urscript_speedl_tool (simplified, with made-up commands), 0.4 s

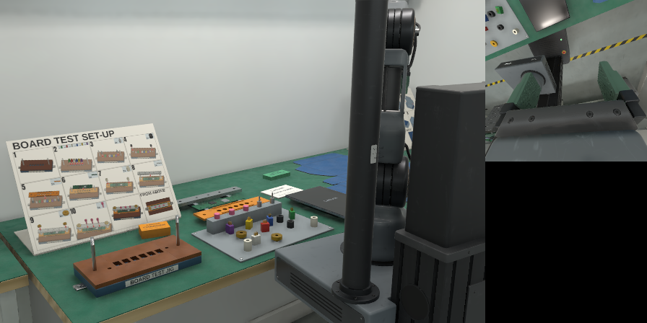R 407 149 1380, 0 100 0, 88 0 48, 94. Base. Camera 1322, 0 25 97, 100 1 0

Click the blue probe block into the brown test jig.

speedl(in_tool([0.005, -0.015, -0.010, 0.00, 0.00, -0.07]), a=5)
rq_move(109)
set_base([0.000, 0.000, -0.004])
